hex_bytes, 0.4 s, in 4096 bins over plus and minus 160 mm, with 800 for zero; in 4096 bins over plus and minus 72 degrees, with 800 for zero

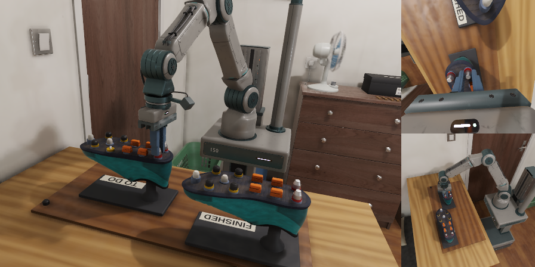R -95 321 704, 0 100 0, -42 0 -91, 16. Base. Camera 1334, 2 36 93, 100 -6 0

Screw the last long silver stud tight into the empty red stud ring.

802803802805809DC0FFF800800800
